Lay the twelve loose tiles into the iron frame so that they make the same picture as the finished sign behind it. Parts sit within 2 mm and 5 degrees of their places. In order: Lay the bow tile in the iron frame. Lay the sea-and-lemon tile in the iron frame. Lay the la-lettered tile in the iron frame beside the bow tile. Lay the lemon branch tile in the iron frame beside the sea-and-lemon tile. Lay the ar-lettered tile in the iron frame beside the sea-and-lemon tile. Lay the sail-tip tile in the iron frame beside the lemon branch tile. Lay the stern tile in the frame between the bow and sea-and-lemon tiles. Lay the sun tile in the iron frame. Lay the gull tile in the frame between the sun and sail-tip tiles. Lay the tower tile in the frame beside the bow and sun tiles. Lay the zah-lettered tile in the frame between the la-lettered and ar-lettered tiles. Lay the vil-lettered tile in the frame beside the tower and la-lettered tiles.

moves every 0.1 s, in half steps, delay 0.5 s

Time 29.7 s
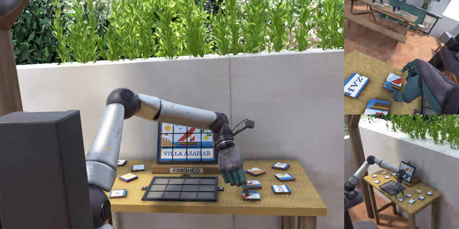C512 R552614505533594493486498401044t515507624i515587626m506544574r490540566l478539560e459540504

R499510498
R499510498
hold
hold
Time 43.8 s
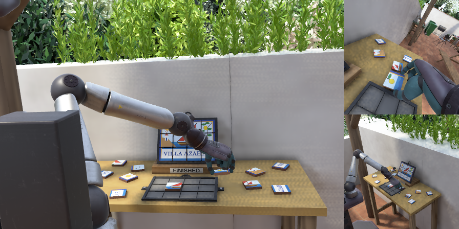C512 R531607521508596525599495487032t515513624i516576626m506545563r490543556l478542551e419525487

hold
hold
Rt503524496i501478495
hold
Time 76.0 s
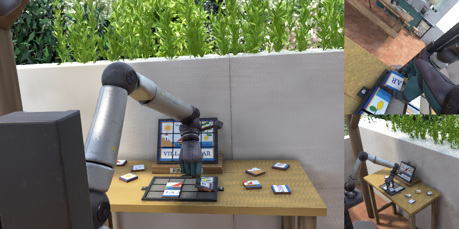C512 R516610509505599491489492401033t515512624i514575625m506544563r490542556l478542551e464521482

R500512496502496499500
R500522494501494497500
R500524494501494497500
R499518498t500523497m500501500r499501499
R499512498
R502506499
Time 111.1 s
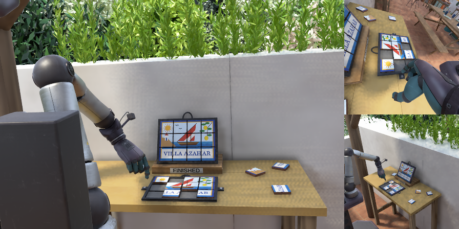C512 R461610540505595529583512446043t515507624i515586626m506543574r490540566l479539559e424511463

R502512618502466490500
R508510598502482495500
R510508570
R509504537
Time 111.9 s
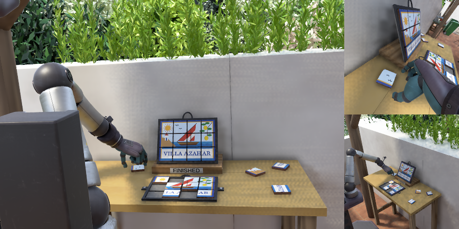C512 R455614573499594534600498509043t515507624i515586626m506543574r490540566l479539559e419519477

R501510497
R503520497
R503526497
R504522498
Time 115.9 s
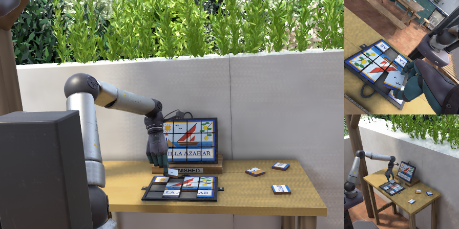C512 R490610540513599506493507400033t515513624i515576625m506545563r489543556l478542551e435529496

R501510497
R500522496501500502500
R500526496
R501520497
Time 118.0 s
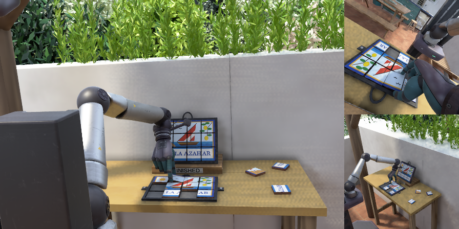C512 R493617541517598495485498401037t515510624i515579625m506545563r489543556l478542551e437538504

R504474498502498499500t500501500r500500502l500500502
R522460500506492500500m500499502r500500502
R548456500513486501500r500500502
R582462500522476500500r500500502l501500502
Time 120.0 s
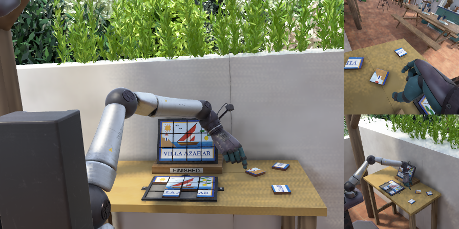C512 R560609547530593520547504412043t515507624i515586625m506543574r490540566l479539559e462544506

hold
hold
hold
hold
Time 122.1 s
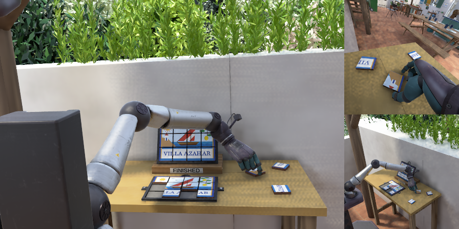C512 R568619551533593519553498416043t515507624i515586625m506543574r490540566l479539559e467552510

R499502498t500519497i502481496m500500497
Rt500522496i502479495m500500497r500500497l501500497
R499500498t500524495i502478495m500500497r500500497
R499490498m500500497r500500497l501501498
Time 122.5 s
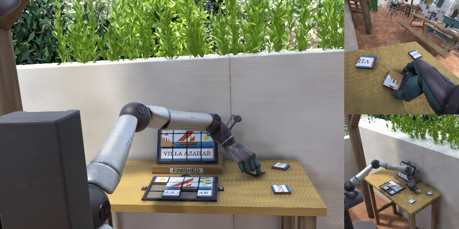C512 R568620551533593519554499416033t516513625i515578626m506543574r490540566l479539559e467552510

R496476495t500523496m500500497r500500497l500500498
R479458487503504501500m500500497r500500497l500500498
R455448475506508504500
R421450461509514507500t502524496m500500497r500501497l500501498
R395458451511518511500e433418459
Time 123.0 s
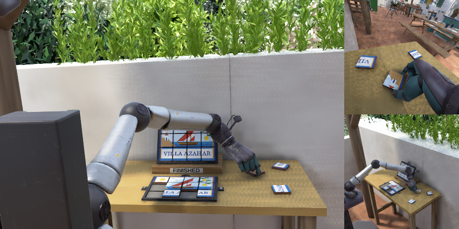C512 R568620551533593519554499416032t516513624i515576625m506543570r490540562l479540556e467552510

R378466447510522513500t502523496m500500497l500501498
R372472447509524516500
R370478452507526517500m500501498r500501499l500501499
R369482455505526517500
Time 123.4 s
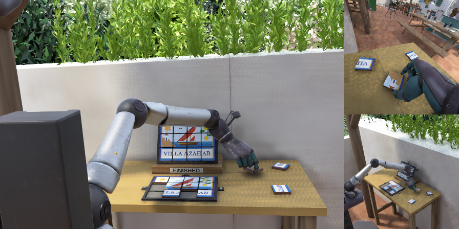C512 R563613549532593520551501414032t514513624i515576625m506543567r490540559l479540554e461544507

R366486460503526518500
R365490463500528520500m500501500r499501499
R364494470494530518500
R364500475490530517500
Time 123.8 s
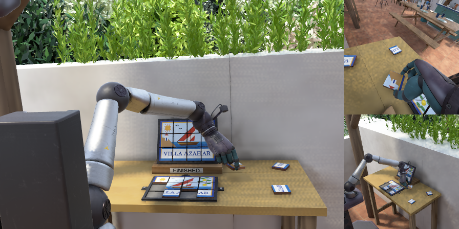C512 R542607540527594522539511408032t515513624i515576625m507543564r490541557l478541552e448531498

R362506482485530515500
R364510485480532515500
R369516492476530510500
R379518496472528505500
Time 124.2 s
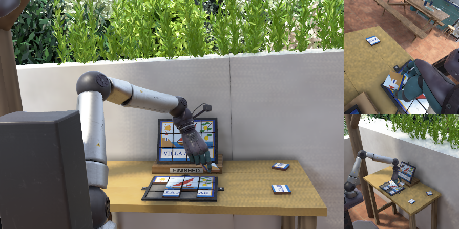C512 R518605533521596520522516404032t515513624i515576625m506545563r490542556l478542551e438523489

R405518501475524502500
R432516502478518500500
R464512502
hold
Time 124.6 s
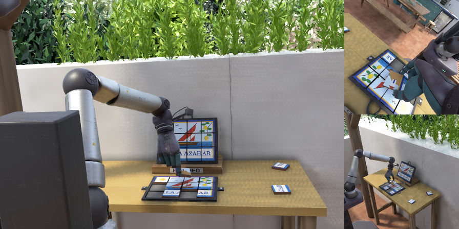C512 R493607530515599508502507400032t515513624i515576625m506545563r490542556l478542551e431523489

R497500499
hold
hold
hold
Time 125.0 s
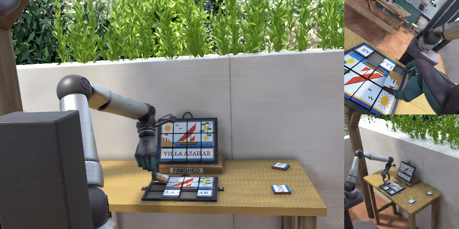C512 R477610529514599491489493401032t515513624i515576625m506545563r490542556l478542551e426528493

hold
R504500498
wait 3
R503510497501502502500
R502522495
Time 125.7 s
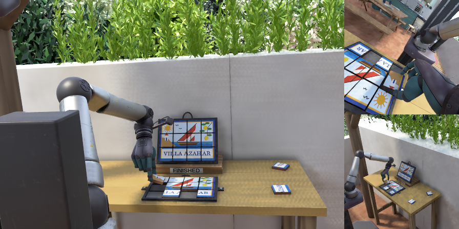C512 R475610529514599490488492401032t515513624i515576625m506545563r490542556l478542551e426529493

R504526494499502503500
R503520497t503524496r500501500
R504512498
R502506499
R503502501503500501500
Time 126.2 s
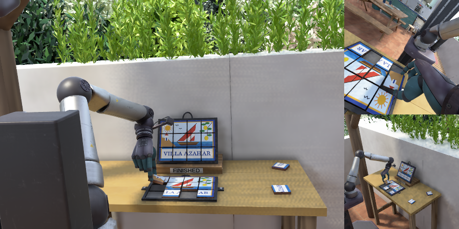C512 R476611529513599490488492401032t515513624i515576625m506545563r490542556l478542551e426529494

R505502502504500500500
R505502502507502495500
R504504500510502492500
R503502497510502492500
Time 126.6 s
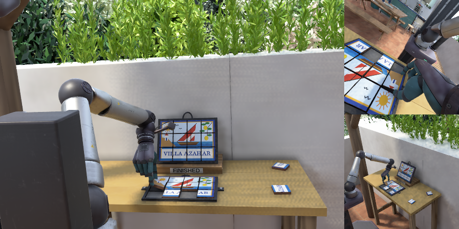C512 R476615529513599489487491401032t516513624i515576625m506545563r490543556l478542551e427530496

R503502497t501518497i502483497
R503502497502502495500t501506500i501494500
R502504499501500493500t501499500i500501500e499498498
Rt501496500i500503500
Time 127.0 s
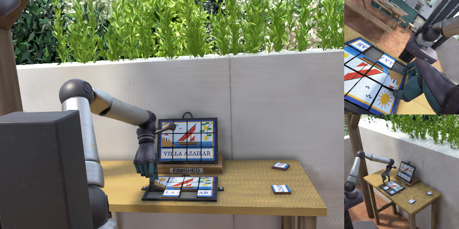C512 R477616530514599492486494401032t516513624i515576625m506545563r490543556l478542551e426530495

R501500497t501495500i500504500
R501500497t500492500i500508500m500499505r500499502l501498502
Rt500492500i500506500m500500506r500498506l500499503
Rt500496500m500500506r500499504l501498506
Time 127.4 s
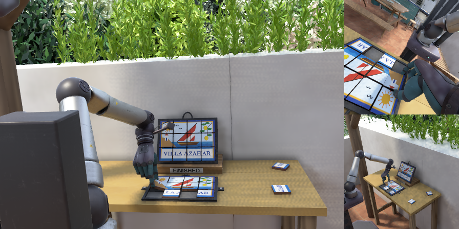C512 R477616530518598495485498401033t515513624i515578626m506545563r490543556l478542551e425529494

R502498499m500500506
R502486499t500501500r500500502l500500503
R506474498t500502500m500499504l500500502
R525462492503490501500t500503500r500500502l500500502
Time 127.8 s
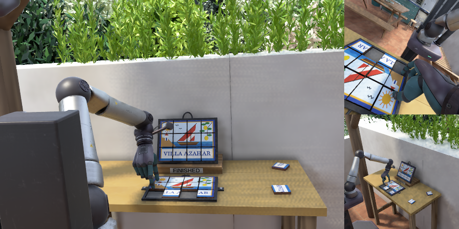C512 R477616530520598496486499401042t515507624i515585626m506544566r490542557l478541552e425529493

R550458486508478503500r500500502
R588464476512462504500r500500502
R616472471515450500500r500500502
R632482469513442495500
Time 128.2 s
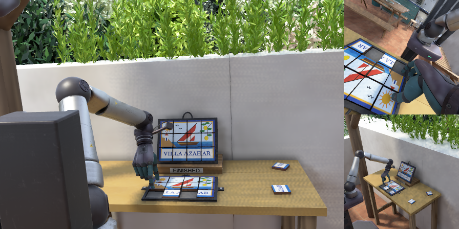C512 R477615530520598496486498401046t515505624i515586626m506544573r490541562l478540557e426528493

R636486467510440492500r500499501
R638490468504440488500r500499501
R638494468501440487500
R638498468496440486500
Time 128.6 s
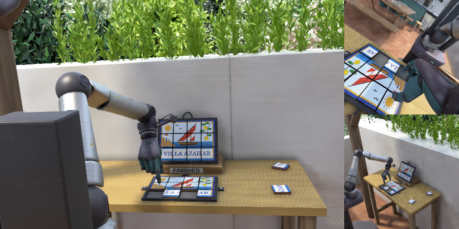C512 R487609528518598504501503400043t515507624i515586626m506543574r490541564l478539559e429522486

R638500468494440485500
R639504470492442486500
R639506470492442486500
R639510470491442489500
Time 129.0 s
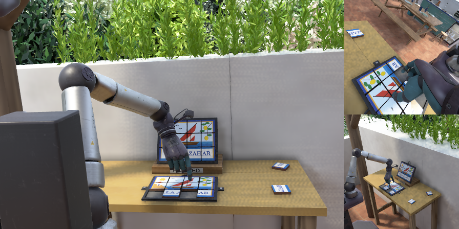C512 R512607523519597515537507407043t515507624i515586626m506543574r490540566l478540559e435517481

R639512470490440491500
R639516470490440496500
R637518471491442499500
R631520471493444505500
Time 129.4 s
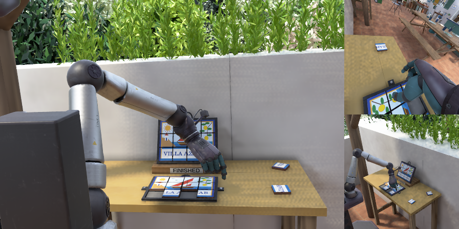C512 R536607518520596519568500427043t515507624i515586626m506543574r490540566l478540559e443517481

R622520475496448506500
R597516479499458507500
R571514483500470506500
R540506492502482504500
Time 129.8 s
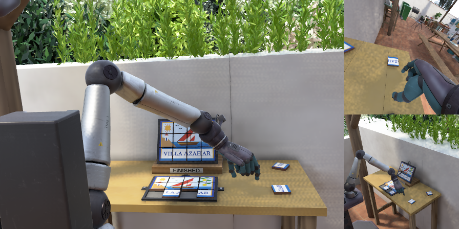C512 R561609513516597519590494457043t515507624i515586626m506543574r490540566l478540559e459518480

R517504495
hold
hold
hold
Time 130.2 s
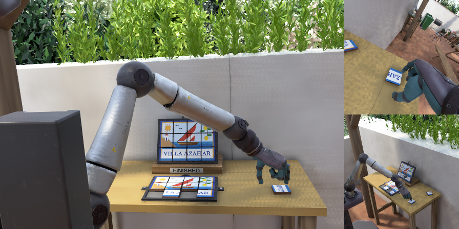C512 R580613509506598519599497485043t515507624i515586626m506543574r490540566l478540559e480520469

hold
hold
R496496500
hold
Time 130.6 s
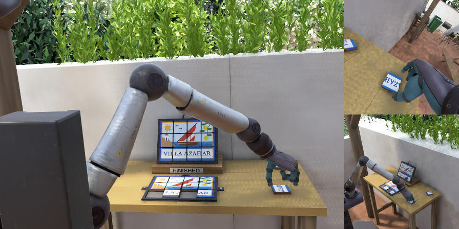C512 R584614508504598520600498491043t515507624i515586626m506543574r490540566l478540559e483521467

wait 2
R498508496
R497520497
R497526497
R497524499
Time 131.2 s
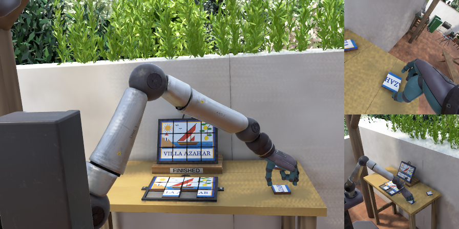C512 R584614508504598520600498491043t515507624i515586626m506543574r490540566l478540559e483521467

R499518498
R499514498t500505500i500495500
R499508498t500511500i500489500
R499506498t499511500i500489500
Rt499510500i500488500
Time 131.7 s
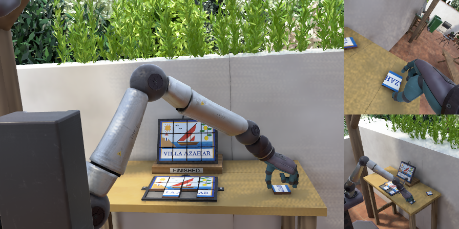C512 R583617508504598520600498491043t515507624i515586626m506543574r490540566l478540559e484522469

Rt500503500i501496500
Rt501511498i502488498m500500497r500500498l501500498
Rt501520497i502481496r500500497
Rt501522496i502480495m500500497l501500497
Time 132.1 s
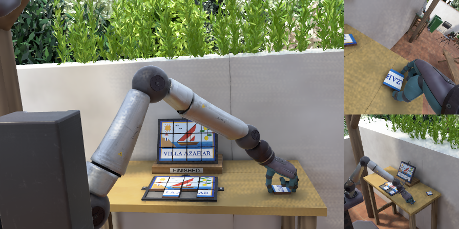C512 R584620508504598520600498491034t515513625i515580626m506543574r490540566l478540559e485523469

R497498499t501525495i502478495m500500497r500500497
R499488498t501524496m500500497r500500497l500500498
R496474500499502498500m500500497l500500498
R476456499500512496500m500500497r500500497l500500498e457480507
R449446502501528493500e422472526
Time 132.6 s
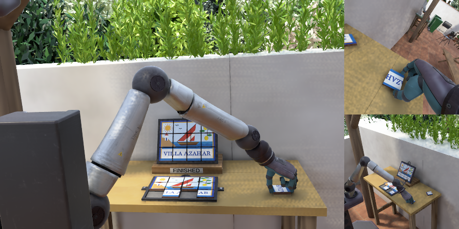C512 R584620508503598520600498491032t516513624i515577625m506544571r490540563l479540557e485523469

R416450502503544492500m500500497r500501497l500501498e390472544
R398458504504556490500e374480552
R380466502508564492500
R368470501509572496500m500501498r500501498l500501498
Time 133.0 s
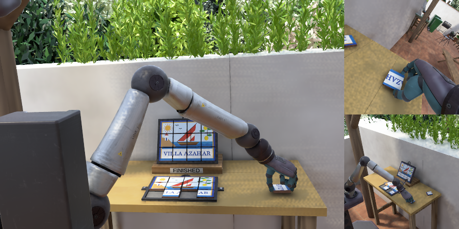C512 R583617508505598520599498488032t516514624i515577625m507544568r490540560l479540555e482522469

R359474500510578504500
R356480502509580511500
R356488504506580519500r500502499
R359496505504580524500
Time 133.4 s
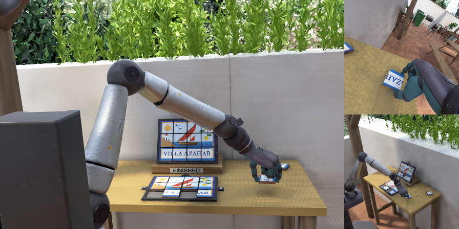C512 R566609509516597519591494459032t515514624i515577625m507544565r490541558l478541553e462517477

R364504507496578528500
R367510508491576530500
R375516507485572532500
R384520507480568530500
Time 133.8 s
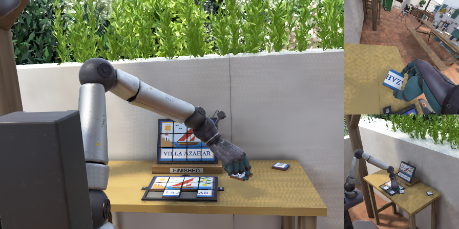C512 R542605509520597517562501421032t515514624i515577625m507545563r490542556l478541551e446516478

R405520505478556526500
R428518504480542519500
R455514501486528514500
R477508501
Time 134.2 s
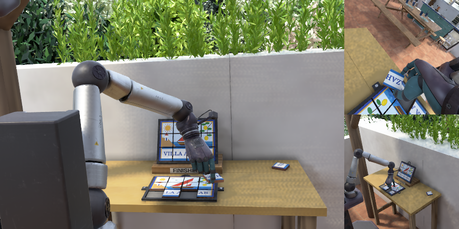C512 R518606510510599506519504402032t515514624i515577625m507545563r490543556l478541551e442519483

hold
hold
hold
hold
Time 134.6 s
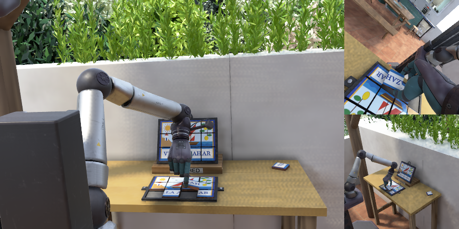C512 R503610511498600493490493401032t515514624i515577625m507545563r490543556l478541551e443524491

hold
R501500497
R503500497
hold
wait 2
